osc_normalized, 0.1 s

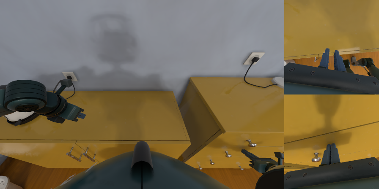R 298 -645 129, 79 -1 -61, -1 -100 0, 2. L 354 272 449, 38 -1 -93, -31 -94 -12, 15. Base. Head 0 43. Camera 112 0 799, 73 0 -68, 0 -100 0

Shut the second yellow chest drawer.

[0.012, -0.002, 0.000, 0.000, 0.000, 0.000, 0.89, 0.000, 0.000, 0.000, 0.000, 0.000, 0.000, 0.73, 0.000, 0.000, 0.000, 0.000, 0.000]
